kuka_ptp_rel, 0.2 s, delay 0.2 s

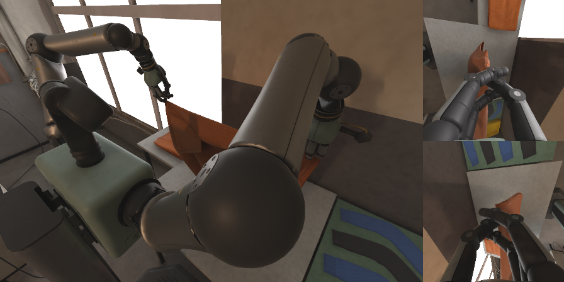R joints 15 141 5 103 -71 49 -60, 430 -462 573, 34 1 -94, -94 6 -34, 0, tips 0 5 143, 23 -15 138, 0 15 151, -23 -15 138. L joints 163 31 -116 109 -79 42 -21, 467 159 573, 35 0 -94, 94 -6 35, 0, tips 0 -7 141, 23 15 138, 0 -19 152, -23 13 138. Torso joints 786. Base. Camera -70 -500 924, 64 50 -59, 59 -81 -4

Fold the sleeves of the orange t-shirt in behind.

R: PTP_REL {A1 -0.92, A2 -0.16, A3 0.29, A4 -0.32, A5 0.48, A6 -0.38, A7 0.36}
R: GRIP(0.1)
L: PTP_REL {A1 -0.69, A2 -0.20, A3 -0.23, A4 -0.39, A5 0.34, A6 -0.58, A7 -0.10}
